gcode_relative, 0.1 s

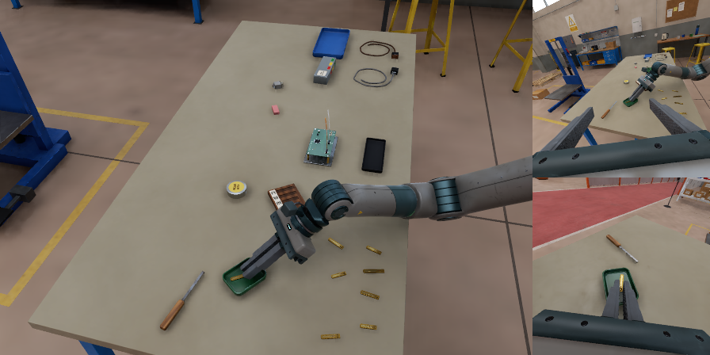R 764 -13 21, 61 46 -64, 61 -79 0, 8. L 656 309 263, 43 -83 -36, -89 -45 -4, 128. Camera 497 525 872, 27 -68 -68, -94 -33 -4

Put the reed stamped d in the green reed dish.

T1 G91 G1 X0.0 Y0.0 Z0.0 A0.0 B0.0 C0.0 S23.1
